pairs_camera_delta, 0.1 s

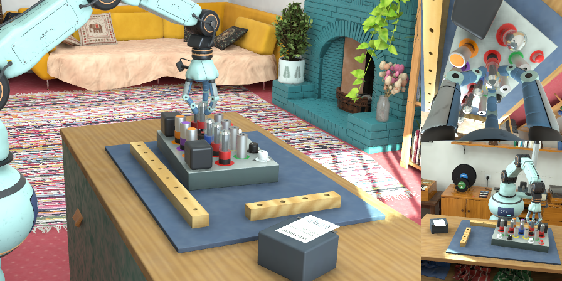R -25 -91 1884, 0 95 30, 95 -8 28, 23, tips 0 -18 146, 18 10 145, -17 10 146. Base. Camera 646, 1 -95 -31

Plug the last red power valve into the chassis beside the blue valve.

position x=+0 y=+3 z=+0 grip=-15 thumb thumb_x=+0 thumb_y=+21 thumb_z=-11 index index_x=-26 index_y=-15 index_z=-17 middle middle_x=+26 middle_y=-16 middle_z=-17
